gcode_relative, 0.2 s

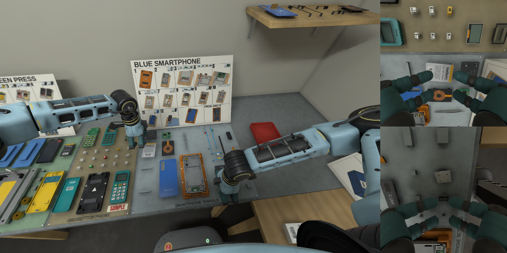R 283 -165 4, 0 0 -100, -100 1 0, 15, tips 19 -16 109, 19 15 109, -19 16 109, -19 -16 109. L 512 156 74, 0 0 -100, 100 -1 0, 31, tips 19 23 109, 19 -24 109, -19 -24 109, -19 24 109. Base. Head -8 50. Camera 130 -10 600, 64 -8 -77, -13 -99 0

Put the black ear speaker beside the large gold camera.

T1 G91 G1 X0.3 Y-0.2 Z-1.4 A0.0 B0.0 C0.0 S15.5
T2 G91 G1 X0.0 Y0.0 Z0.0 A0.0 B0.0 C0.0 S30.6
